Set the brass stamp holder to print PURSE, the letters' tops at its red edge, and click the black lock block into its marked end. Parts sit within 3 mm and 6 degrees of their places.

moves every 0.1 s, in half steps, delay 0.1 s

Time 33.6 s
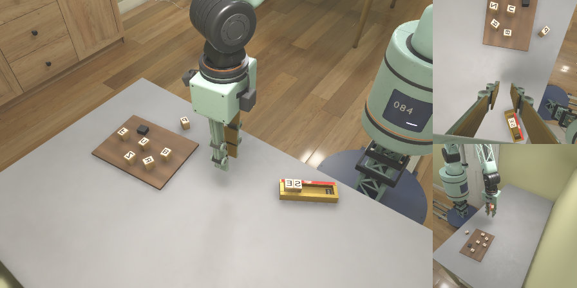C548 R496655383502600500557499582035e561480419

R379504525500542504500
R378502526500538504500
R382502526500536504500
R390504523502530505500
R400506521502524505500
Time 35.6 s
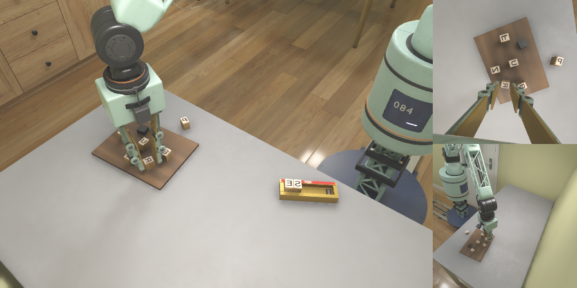C548 R453669392500600500586500550035e534505423

R500512500
hold
hold
R500498500500500500477
R500500500
hold
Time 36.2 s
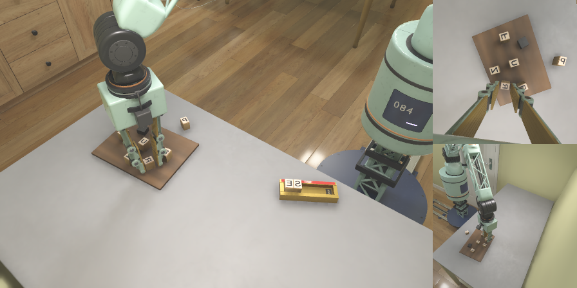C548 R453671392500600500586500550032e534506423

hold
hold
hold
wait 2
R500482500
R503460499
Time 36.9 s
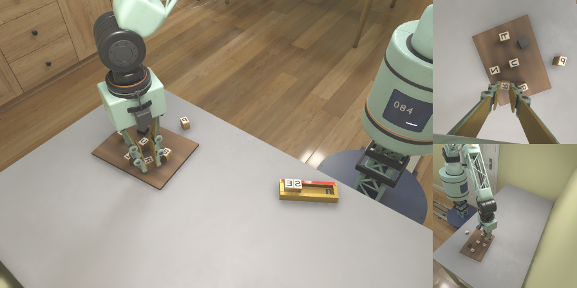C548 R453671392500600500586500550025e535505423

R516434498500498500500
R534424493500496500500
R572442485501486498500
R603472478502476496500
R619494475503470497500
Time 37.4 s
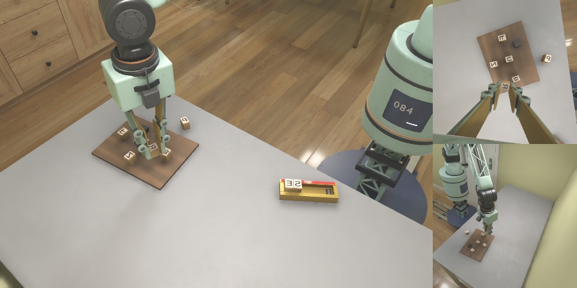C548 R463656390498600499583502556025e547490423

R624498474502466496500
R623500476502464496500
R623500476501460494500
R626500475501458494500
R623500476500458494500
